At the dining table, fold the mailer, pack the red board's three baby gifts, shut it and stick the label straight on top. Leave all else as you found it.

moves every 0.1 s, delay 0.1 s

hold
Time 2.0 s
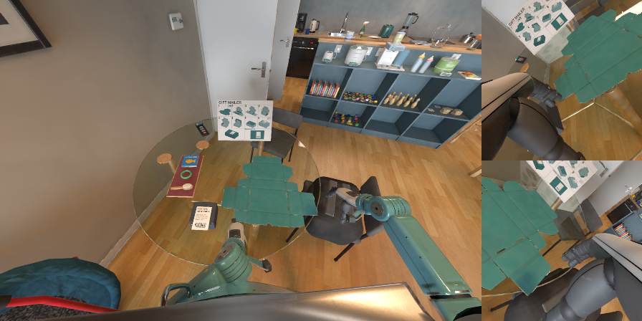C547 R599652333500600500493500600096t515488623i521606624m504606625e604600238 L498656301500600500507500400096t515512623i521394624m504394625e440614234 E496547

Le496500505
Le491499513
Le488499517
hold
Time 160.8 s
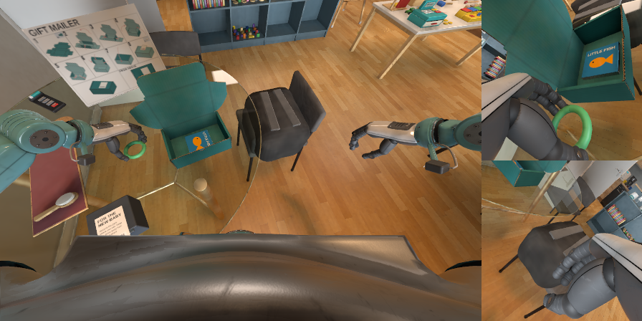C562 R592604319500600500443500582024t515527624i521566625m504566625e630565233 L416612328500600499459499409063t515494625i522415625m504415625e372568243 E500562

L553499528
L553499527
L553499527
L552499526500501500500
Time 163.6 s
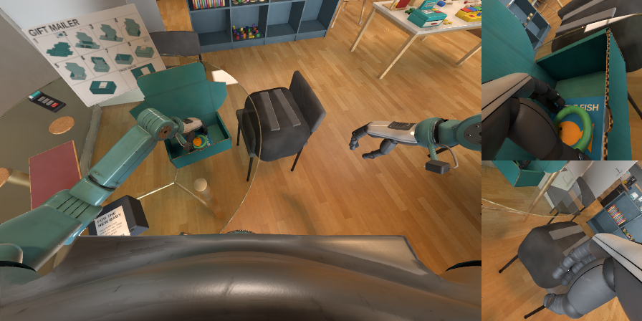C562 R592604319500600500443500582024t515527624i521566625m504566625e630565233 L459633350500600500458500409082t516503625i522405625m504405625e405593270 E500562

hold
hold
L500485500
L500471500t500500499
L500466500
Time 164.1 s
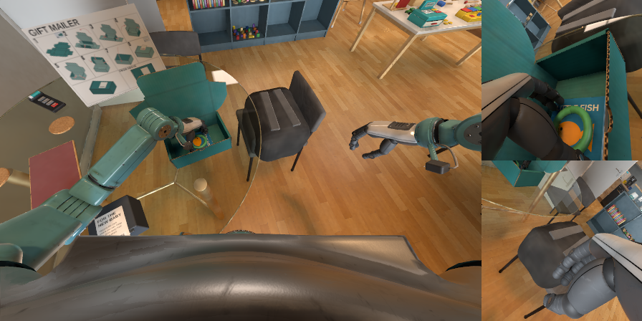C562 R592604319500600500443500582024t515527624i521566625m504566625e630565233 L459629350500600500458500409084t516503625i522404625m504404625e404592272 E500562

L497468499i500503500m500503500
L482469491499498500500t500494500i500509500m500509500
L465472482500496500500t499488500i500512500m500512500
L452483476500495500500t499487500i500511500m500511500
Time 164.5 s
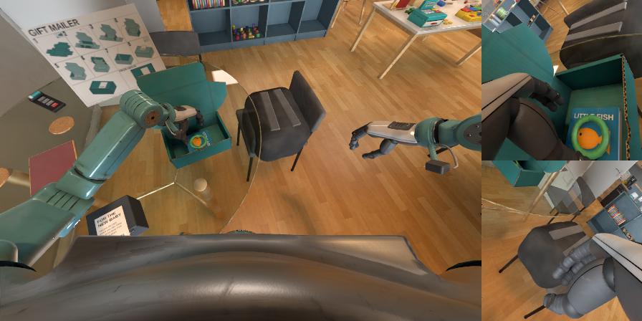C562 R592604319500600500443500582024t515527624i521566625m504566625e630565233 L454615347500600500459500409074t516499624i521410625m504410625e397588271 E500562

L447494473499494500500t500496500i500502500m500501500
L446499473499494500500t501491500i499506500m500503500
L446500473500494500500t500497500i500502500
L445500472500494500500t500495500i500504500
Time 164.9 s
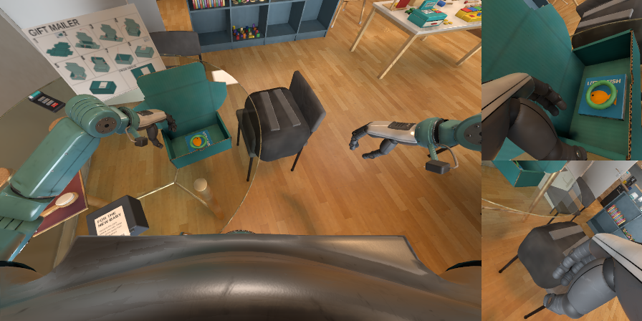C562 R592604319500600500443500582024t515527624i521566625m504566625e630565233 L432612336500600500467500406055t515488624i521419625m504416625e380578253 E500562

L445500472499494500500t500501500i500499500
L448499473499494500500t500501500e482472455
L450499474500493500500e497493454
L448500472500488501500e507506453
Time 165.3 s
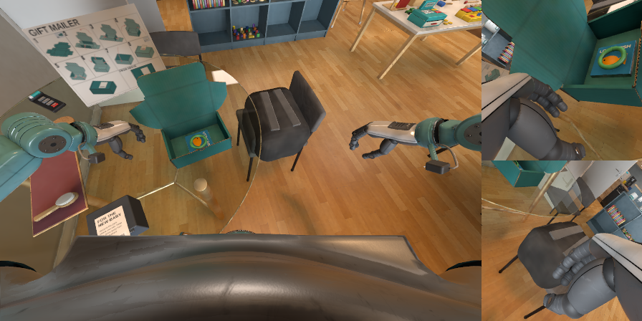C562 R592604319500600500443500582024t515527624i521566625m504566625e630565233 L409612325501600500476501403054t515487624i521419625m504418625e372567233 E500562

L446501470499481501500
L446502468499475501500
L446502468499471501500
L446502467499469501500
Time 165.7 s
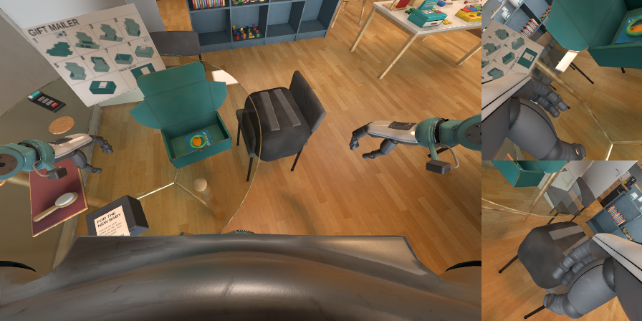C562 R592604319500600500443500582024t515527624i521566625m504566625e630565233 L390611314501600501499501400054t515488624i521419625m504418625e377571219 E500562

L447502467499469500500
L447503467499469500500
L448503468499470500500
L457503473499474500500
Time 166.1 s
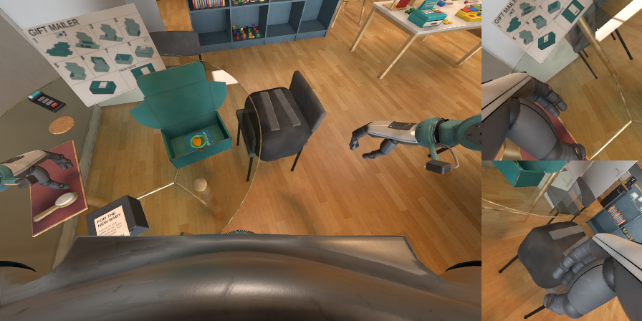C562 R592604319500600500443500582024t515527624i521566625m504566625e630565233 L364611300500600501546501411054t515488624i521419625m504418625e386576206 E500562

L469502480499481500500
L483502488499489501500
hold
L499501499
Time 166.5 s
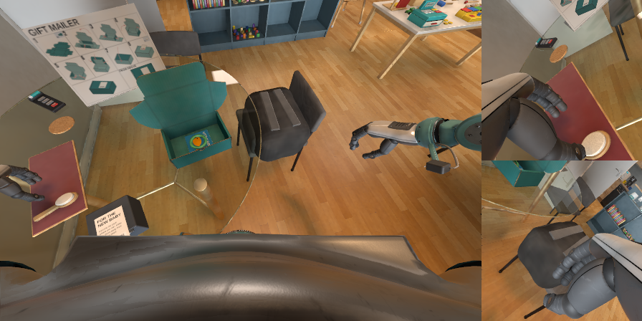C562 R592604319500600500443500582024t515527624i521566625m504566625e630565233 L353612293500600500565500424054t515488624i521419625m504418625e388578205 E500562

hold
hold
hold
L501521500
L501541499
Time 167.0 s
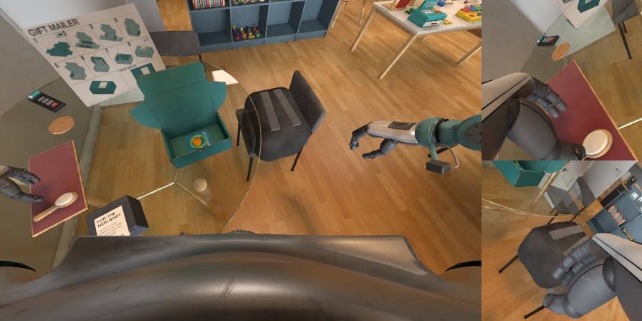C562 R592604319500600500443500582024t515527624i521566625m504566625e630565233 L353613293499600500565501424054t515488624i521419625m504418625e388579205 E500562

L501545499
L501537499e509509500
L501527499e506505500
L501518500
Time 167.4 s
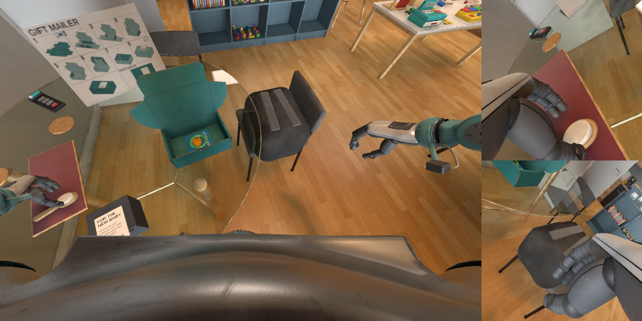C562 R592604319500600500443500582024t515527624i521566625m504566625e630565233 L353630292500600500565500424054t515488624i521419625m504418625e393583205 E500562

L500509500
L500503500
hold
Lt500497500i500503500m500503500
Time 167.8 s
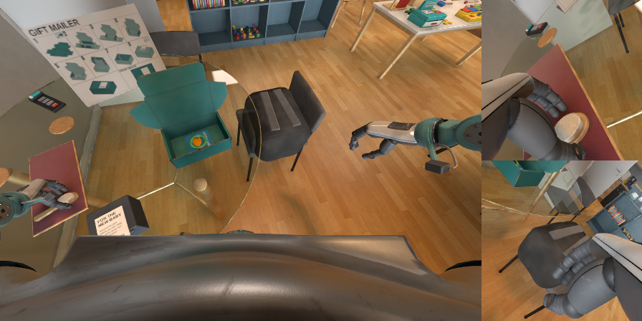C562 R592604319500600500443500582024t515527624i521566625m504566625e630565233 L353634292500600500565500424054t515488624i521419625m504418625e393584205 E500562

Lt500492500i500508500m500508500
Lt500488500i500512500m500512500
Lt500489500i500512500m500512500
Lt500490500i500512500m500512500
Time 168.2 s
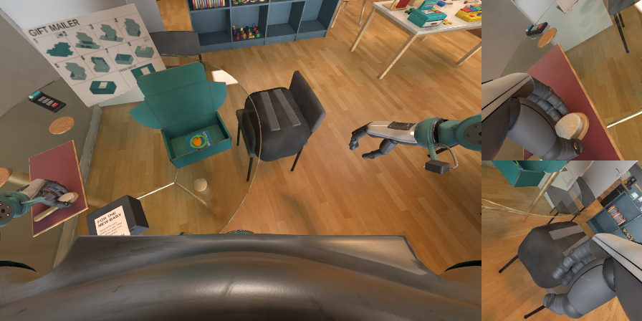C562 R592604319500600500443500582024t515527624i521566625m504566625e630565233 L353634292500600500565500424032t515477624i521430626m504430625e393584205 E500562

Lt500491500i500506500m500505500
Lt500497499i500502499m500500499
Lt501488497i500506498m500502498
Lt502481494i499512496m500506497
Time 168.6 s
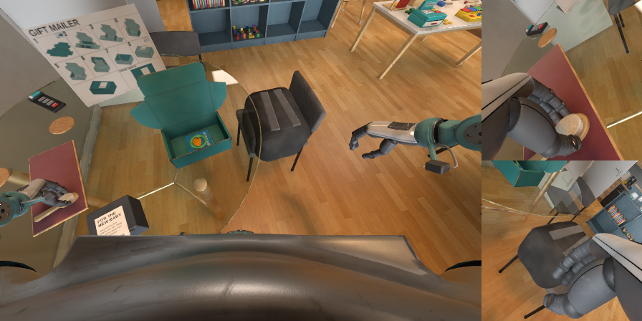C562 R592604319500600500443500582024t515527624i521566625m504566625e630565233 L353634292500600500565500424028t515476625i521433626m504432625e393584205 E500562

Lt502480494i499513496
Lt501479494i499515495m500510497
hold
hold
L500490500m501509497
